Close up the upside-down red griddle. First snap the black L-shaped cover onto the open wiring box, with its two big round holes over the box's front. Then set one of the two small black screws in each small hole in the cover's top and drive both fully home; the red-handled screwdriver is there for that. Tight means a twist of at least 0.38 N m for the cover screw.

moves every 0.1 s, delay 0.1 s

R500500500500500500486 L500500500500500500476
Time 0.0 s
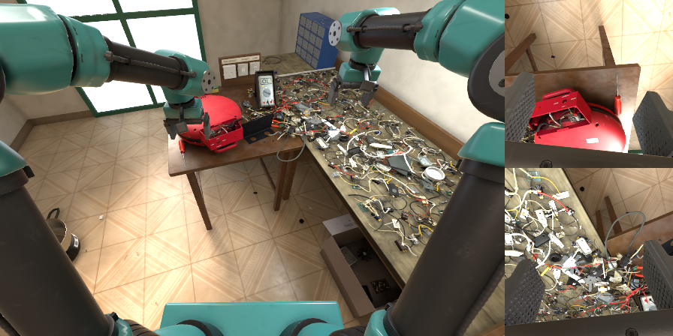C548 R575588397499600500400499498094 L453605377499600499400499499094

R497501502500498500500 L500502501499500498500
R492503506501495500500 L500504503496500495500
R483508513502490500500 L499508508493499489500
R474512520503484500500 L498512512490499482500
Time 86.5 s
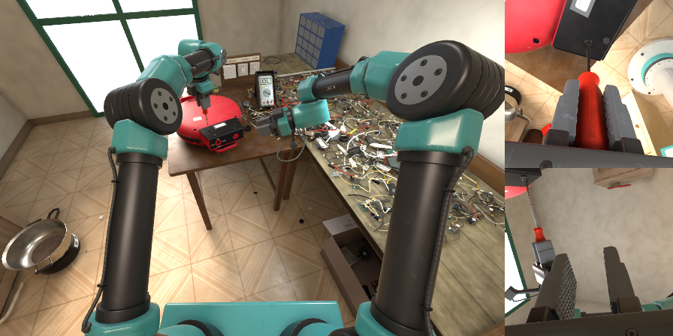C548 R505614400408537507493501400030 L451618439500600501570500429021

L500515499500525500500
L500516500500534500500
L501516499500536501500
L501517499500537501500
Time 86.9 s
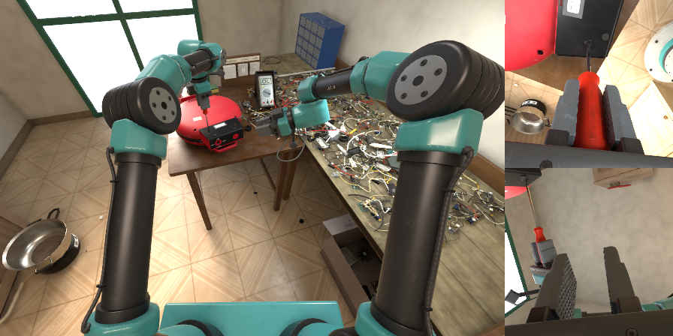C548 R505614400408537507493501400030 L451618439501600501546500411021

L501517499500538501500
L499517500499537500500
L499516501499537500500
L500516500499538501500
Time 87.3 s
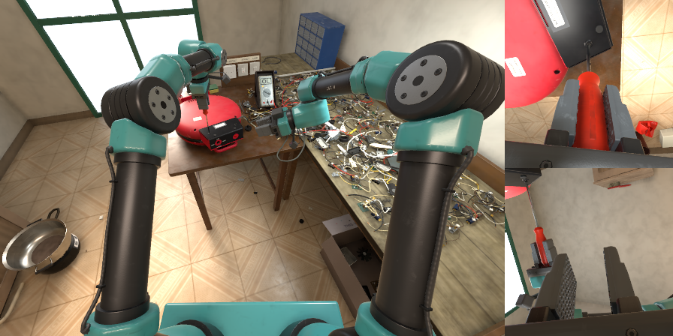C548 R505614400408537507493501400030 L451618438501600501494501400021

L500516500500537501500
L500517499500537501500
R500500501 L500517499500537501500
L500516500500537501500
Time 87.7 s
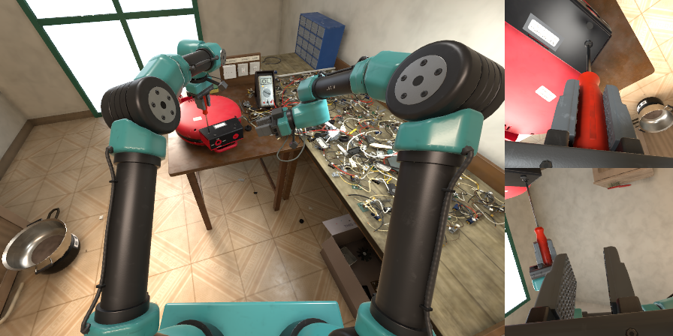C548 R505614400408537507493501400030 L451618438501600501443501418021

L499516501499537500500
L500516500500537501500
L500516500500538501500
L498516500500537500500
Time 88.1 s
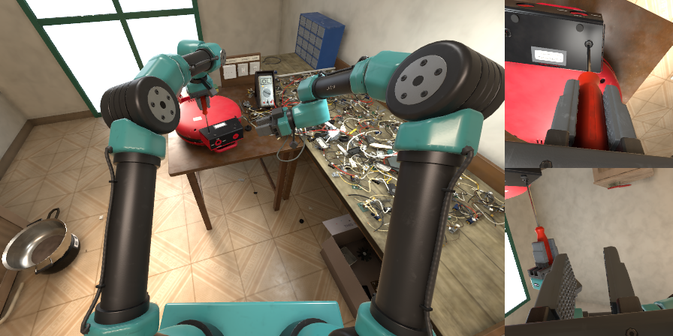C548 R505614400408537507493501400030 L451618438500600501408501460021

L498516500500537500500
L499516500500537501500
L499517500500537501500
L500517500500537501500
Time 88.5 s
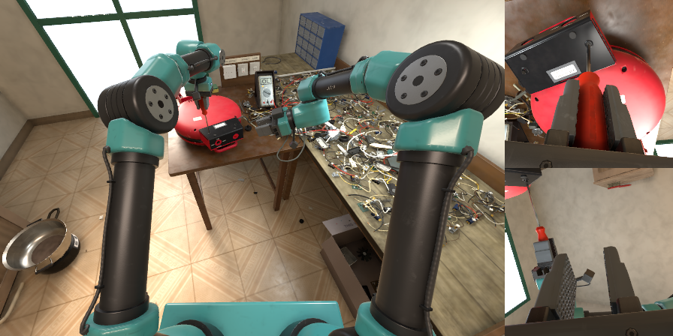C548 R505614400408537507493501400030 L451618437501600501401501513021

L499516501500538501500
L499516502499538501500
L500517502499537501500
L500517501500537501500
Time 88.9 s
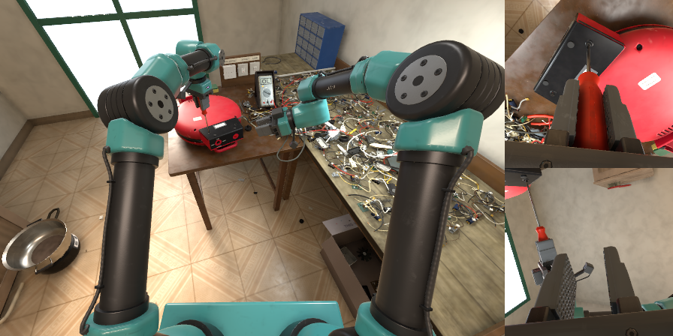C548 R505614400408537507493501400030 L450618438501600500422501563021

L500517501500538501500
L499516501500537500500
L500516501500537501500
L500517501500537501500
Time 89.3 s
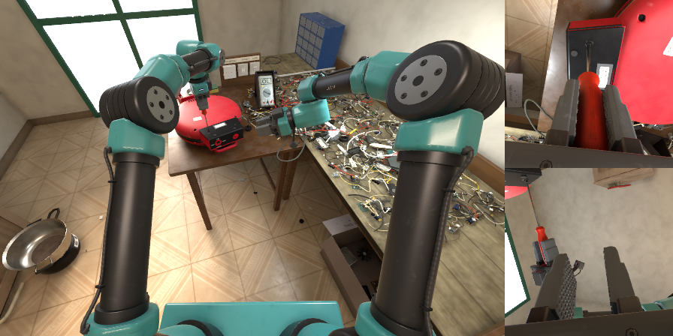C548 R505614400408537507493501400030 L450618438500600501466500594021

L500517501500537501500
L499516502499538500500
L501516502499537501500
L501516501500537501500
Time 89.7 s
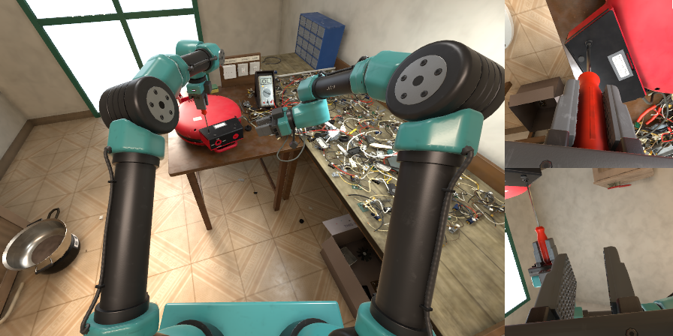C548 R505614400408537507493501400030 L450618438501600501520499598021

L501516501500537501500
L500517501500537500500
L500517501500537500500
L500517501500528500500
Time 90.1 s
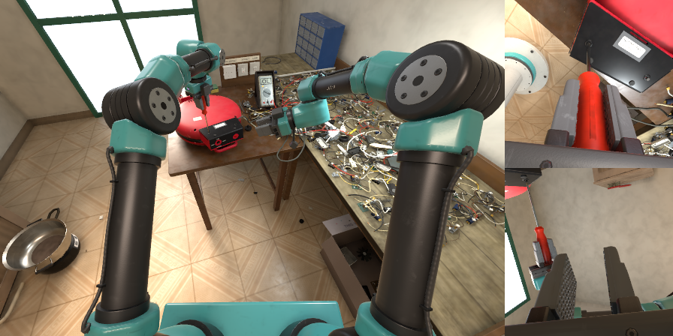C548 R505614400408537507493501400030 L450618439500600501568499574021

L501517501499513501500
hold
hold
L500515501
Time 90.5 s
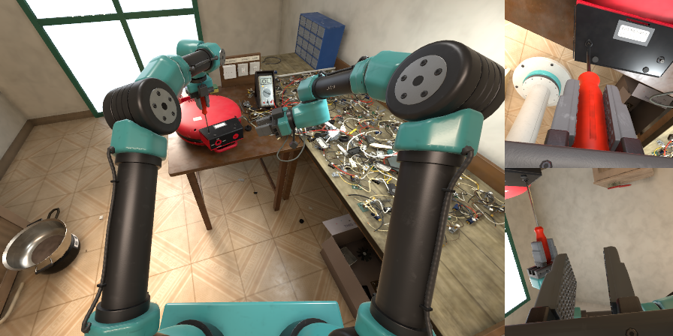C548 R505614400408537507493501400030 L450618439500600501584499555021

L500507501
L500499500500498500500
L499497499500480500500
L499497498500460500500
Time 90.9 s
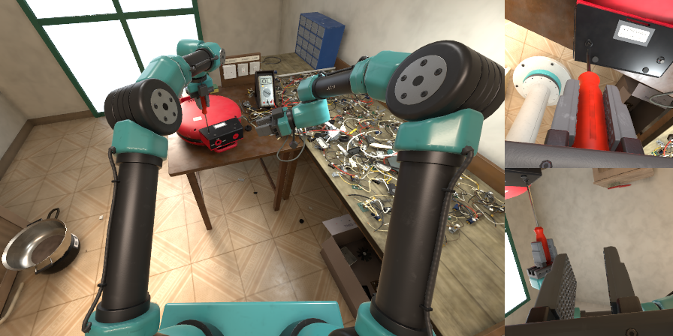C548 R505614400408537507493501400030 L450618439500600500583500556021

L498499499499450499500
L499499500499449499500
L500500499499449500500
L501499498500448500500
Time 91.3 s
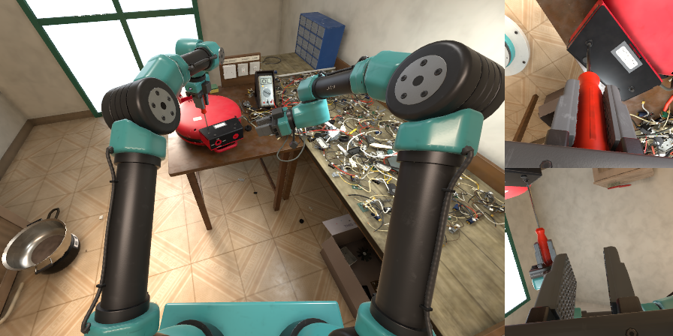C548 R505614400408537507493501400030 L450618438501600500529500596021

L501499498500449500500
L500499499499449499500
L500500500499449499500
L501500500499449500500
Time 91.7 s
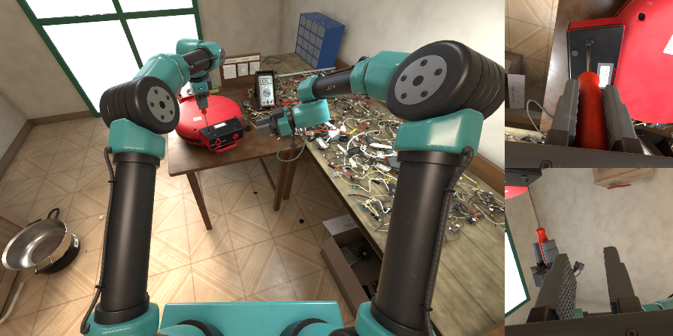C548 R505614400408537507493501400030 L450617438500600500453500588021

L502500498500449500500
L502500498500448500500
L501499499500448499500
L501500501499448499500
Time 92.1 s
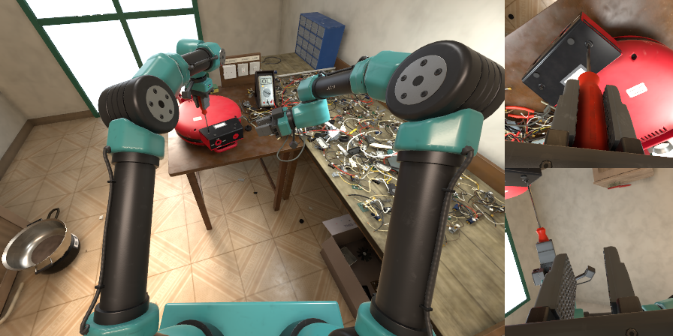C548 R505614400408537507493501400030 L451617437500600500405500530021

L500499501499448499500
L502500502499449500500
L502499500500449500500
L502501500500448500500
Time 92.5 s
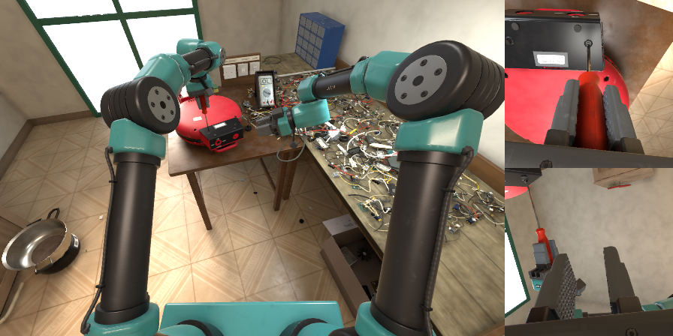C548 R505614400408537507493501400030 L451617438501600500411500454021

L501500501500449500500
L500500502499449499500
L500499501500449499500
L500500501500448500500
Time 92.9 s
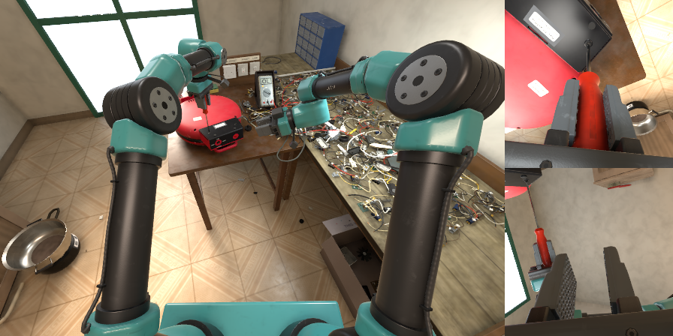C548 R505614400408537507493501400030 L452617438500600500469500405021

L500500502499448500500
L499500502499448499500
L498500501500450499500
L499506500500467500500
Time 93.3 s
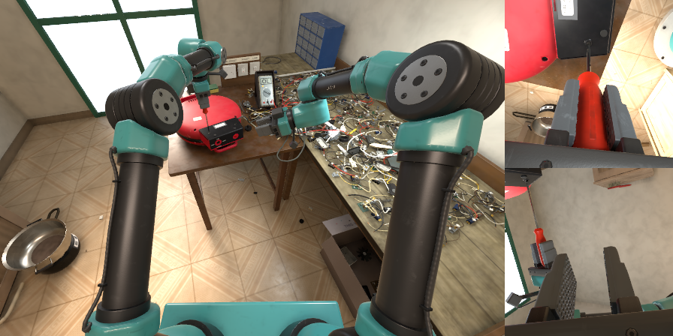C548 R505614400408537507493501400030 L451617439501600500546499411021

L500514500500487500500
L500513500
hold
hold
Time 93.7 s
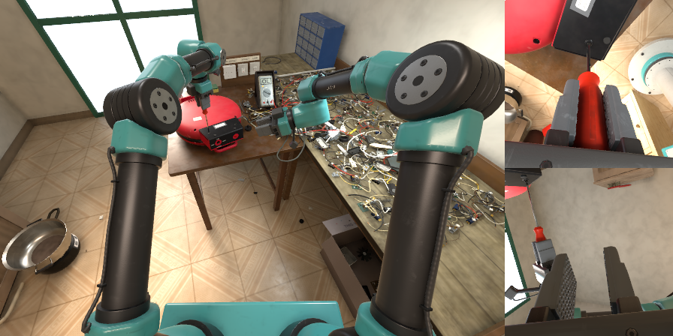C548 R505614400408537507493501400030 L451618439501600501570500428021

hold
L502514501499504501500
L502515500500517501500
L501516500500530500500
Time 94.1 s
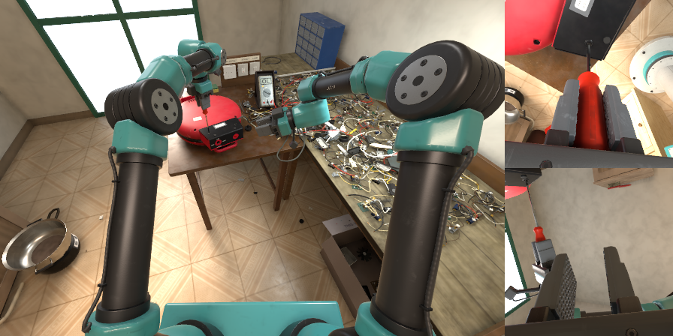C548 R505614400408537507493501400030 L451618439500600500566500425021

L501516499500536500500
L500516499500537500500
L500517500499537500500
L500517500499538500500
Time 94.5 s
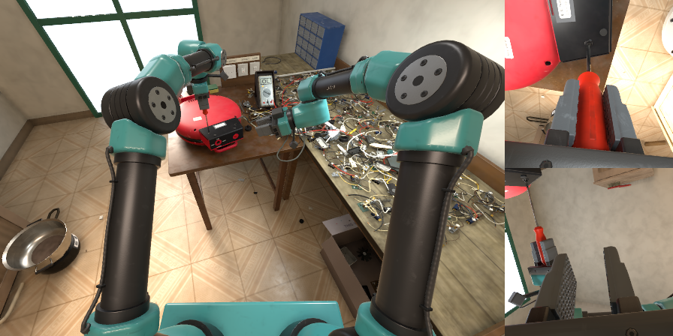C548 R505614400408537507493501400030 L451618438501600501520501402021

L501517499500537501500
L501516499500537501500
L501516500499537501500
L501516500499537501500
